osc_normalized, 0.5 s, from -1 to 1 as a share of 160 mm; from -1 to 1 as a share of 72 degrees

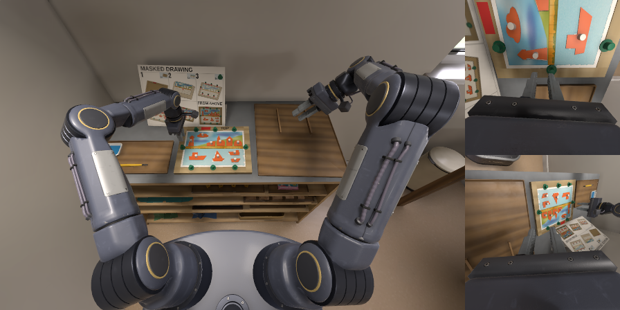R 560 -246 271, -1 64 -77, -1 77 64, 28. L 614 241 79, 0 1 -100, -100 9 0, 20. Base. Head 0 56. Camera 46 0 768, 56 0 -83, 0 -100 0

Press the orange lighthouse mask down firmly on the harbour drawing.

[0.000, -0.003, -0.001, 0.000, 0.000, 0.000, 0.50, 0.072, -0.176, -0.011, -0.002, 0.004, -0.011, 0.63, 0.000, 0.000, 0.000, 0.000, 0.000]
